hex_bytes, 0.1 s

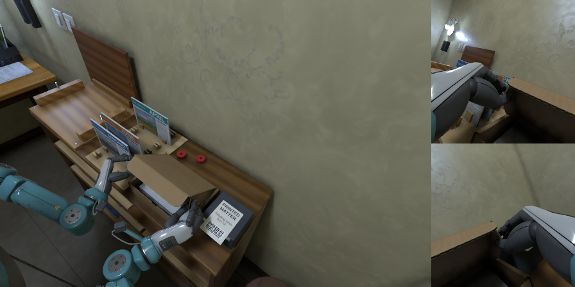R -31 579 308, 34 22 91, 87 -44 -22, 0, tips 18 38 124, 22 55 127, 5 48 123. L -220 579 454, 79 22 57, 45 44 -78, 0, tips 19 -41 123, 21 -58 127, 4 -51 124. Base. Camera 700, 4 72 69, 100 -6 0

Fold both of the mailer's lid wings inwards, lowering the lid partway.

8047FC7F5800800800FFF80D7BF81A80E85B825800800800800800800800800800FF1800800800800800800800800800800800800
